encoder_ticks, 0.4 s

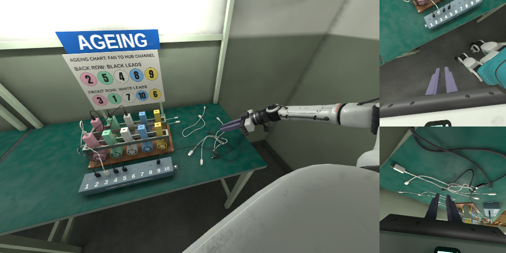R joints 62 87 -94 82 -22 33 -89, 494 -486 72, 63 43 -64, -56 83 0, 22. L joints 118 67 -84 120 117 -111 25, 329 292 340, 0 0 -100, -56 -83 0, 14. Torso joints 390. Base. Head -31 42. Camera 141 -44 566, 63 -39 -67, -52 -85 0
2755,3041,975,2981,1794,2429,1038,22,3395,2813,1091,3417,3380,784,2333,14,390,0,0,2048,1691,2527

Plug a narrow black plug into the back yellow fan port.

2778,3026,970,3011,1664,2378,1193,22,3395,2813,1091,3417,3379,784,2333,14,390,0,0,2048,1691,2527
